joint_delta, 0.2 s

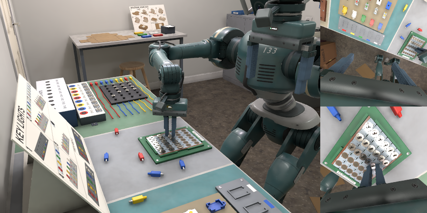R joints 91 16 -89 84 -90 91 19, 485 -25 29, 1 -1 -100, 75 -66 1, 11. L joints 144 44 -122 76 -57 108 -154, 454 322 308, 0 0 -100, 0 -100 0, 110. Torso joints 251. Base. Camera 949 663 501, -48 -77 -41, -84 54 -3

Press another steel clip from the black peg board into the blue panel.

R509503506502511511494515 L502499501499501502500500 B500500500
